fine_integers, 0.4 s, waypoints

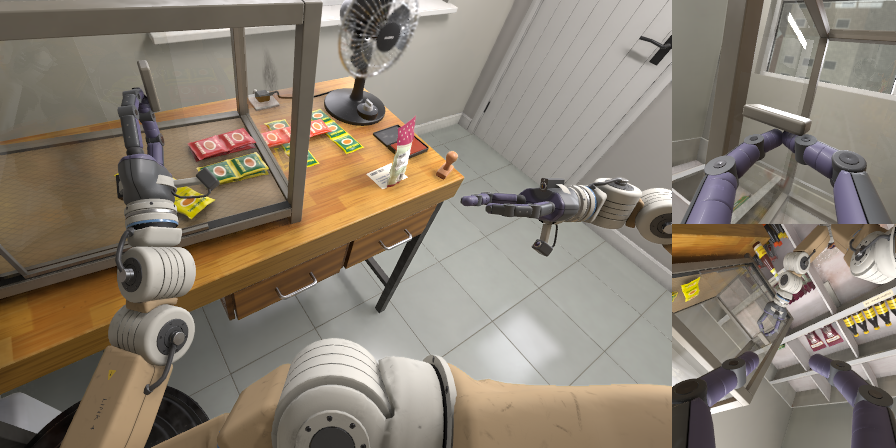R 350 105 323, -31 95 1, -76 -26 60, 45, tips 0 -31 146, 0 31 147. L 334 611 384, 80 40 45, 48 4 -88, 0, tips 0 6 145, 0 -7 146. Camera -53 314 674, 65 0 -76, 17 -98 14
34970,10549,32262,-11399,15881,18828,4536,0,-3117,14589,0,3079,14683,33395,61101,38358,-10470,5283,-11458,0,0,577,14541,0,-733,14642

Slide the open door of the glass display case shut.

35040,10489,32243,-11392,15879,18832,4523,0,-3107,14565,0,3088,14676,37442,55868,38398,-10461,6844,-12556,45,0,377,14441,0,-333,14442
